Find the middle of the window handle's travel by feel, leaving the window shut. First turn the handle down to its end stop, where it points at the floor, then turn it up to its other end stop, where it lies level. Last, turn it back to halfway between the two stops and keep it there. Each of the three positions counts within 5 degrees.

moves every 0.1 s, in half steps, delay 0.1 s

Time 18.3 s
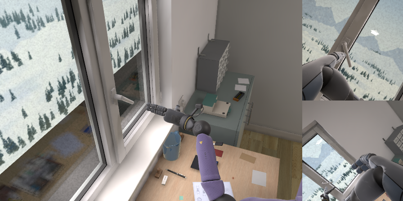C535 R668633478407508465465504594082t517489604i526592607m507592607e758687494 L510670478479520596596522516083t517511604i526370585m507370585e553707377

R502498500 L513498485
hold
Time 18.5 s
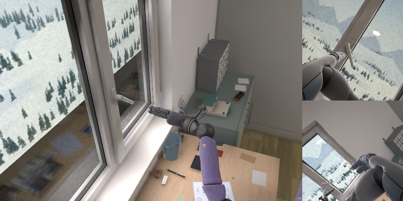C535 R668633477407508465465504594082t517489604i526592607m507592607e758687494 L512670475479518596596520517083t517511604i526370585m507370585e553709374

hold
L502496498
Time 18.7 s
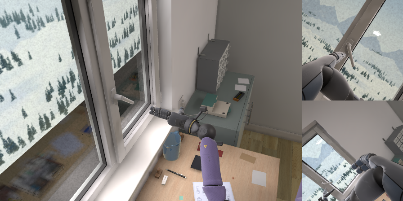C535 R668633478407508465465504594082t517489604i526592607m507592607e758687494 L512670474479518596596520517083t517511604i526370585m507370585e553709374

hold
hold
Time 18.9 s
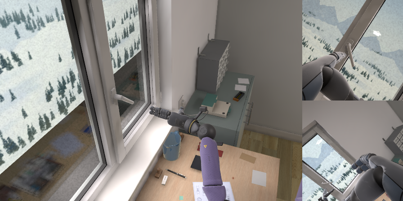C535 R668633478407508465465504594082t517489604i526592607m507592607e758687494 L512670474479518596596520517083t517511604i526370585m507370585e553709374

hold
hold
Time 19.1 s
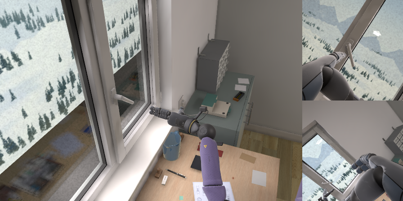C535 R668633478407508465465504594082t517489604i526592607m507592607e758687494 L512670474479518596596520517083t517511604i526370585m507370585e553709374

hold
hold
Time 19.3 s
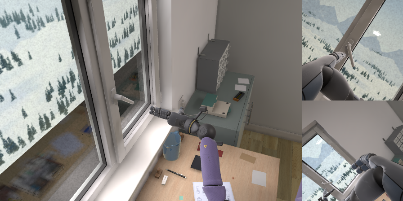C535 R668633478407508465465504594082t517489604i526592607m507592607e758687494 L512670474479518596596520517083t517511604i526370585m507370585e553709374

done
